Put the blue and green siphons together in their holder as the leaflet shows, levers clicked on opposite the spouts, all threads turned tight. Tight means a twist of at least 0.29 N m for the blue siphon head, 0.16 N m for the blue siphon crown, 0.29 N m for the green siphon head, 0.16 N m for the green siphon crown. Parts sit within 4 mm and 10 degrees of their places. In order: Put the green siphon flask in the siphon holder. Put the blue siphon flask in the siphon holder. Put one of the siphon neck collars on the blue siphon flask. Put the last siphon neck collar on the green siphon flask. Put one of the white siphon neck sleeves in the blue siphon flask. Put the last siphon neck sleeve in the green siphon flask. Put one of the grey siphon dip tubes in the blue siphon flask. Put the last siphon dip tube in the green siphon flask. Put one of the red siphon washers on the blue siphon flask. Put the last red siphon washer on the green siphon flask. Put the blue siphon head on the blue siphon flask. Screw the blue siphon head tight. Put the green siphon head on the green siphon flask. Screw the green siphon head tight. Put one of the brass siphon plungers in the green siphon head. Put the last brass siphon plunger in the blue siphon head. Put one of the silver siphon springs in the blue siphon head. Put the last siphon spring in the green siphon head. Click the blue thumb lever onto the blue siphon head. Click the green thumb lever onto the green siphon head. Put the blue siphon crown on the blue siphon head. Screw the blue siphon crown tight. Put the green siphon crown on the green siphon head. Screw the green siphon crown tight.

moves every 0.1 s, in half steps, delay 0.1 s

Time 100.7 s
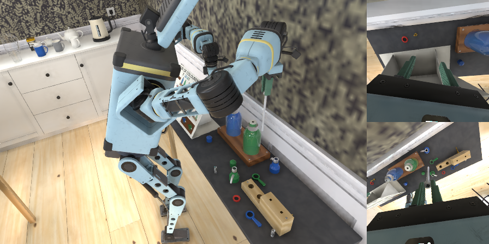C537 R557626457500600499516499401016e510588395 L517682570500600500509500400061e483619639

R493486606e531472574
R493498602e529480571
R496526578
R496540554
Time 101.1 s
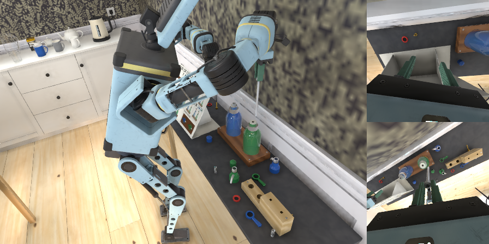C537 R555625479500600499515499401016e516581411 L517683570500600500509500400061e483619639

R499542526
R499530506
R500518500
R500508500
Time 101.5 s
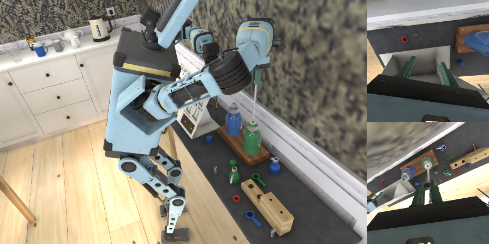C537 R555633484500600499515499401016e520584415 L517682570500600500509500400061e483619639

hold
hold
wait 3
R500512500502500498500
R500524500
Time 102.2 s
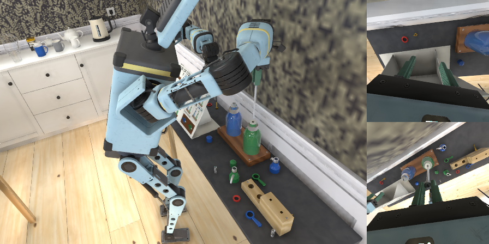C537 R555633484500600499515500401016e520584415 L517682570500600500509500400061e483619639

R498530498502500500500
R498528498
R500530500e502508496
R500536500e502508496
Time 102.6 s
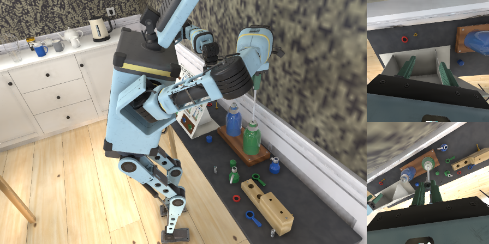C537 R555639484500600501515501401016e520587413 L517682570500600500509500400061e483619639

R500550500e506516497
R500562500e510524497
R500570500e512528497
R500568500e512530497
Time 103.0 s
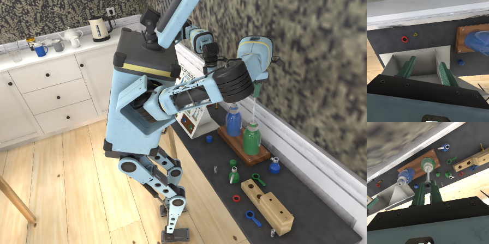C537 R555649484500600501516501401016e522590413 L516683570500600500509500400061e483620639

R500570500e512532497
R500572500e512528501
R500570500
R500568500
